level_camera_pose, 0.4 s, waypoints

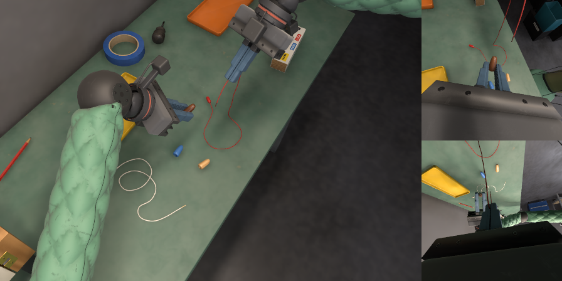R 81 546 476, -47 75 -47, 74 4 -68, 0. L -14 636 444, 62 69 36, 48 2 -88, 14. Camera 1623, 6 86 51, 100 -7 0
R520636369453575453574504432000 L496659361562569536548502412014

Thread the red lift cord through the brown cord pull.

R513635373437565456558500418003 L498657360567559546557500418011
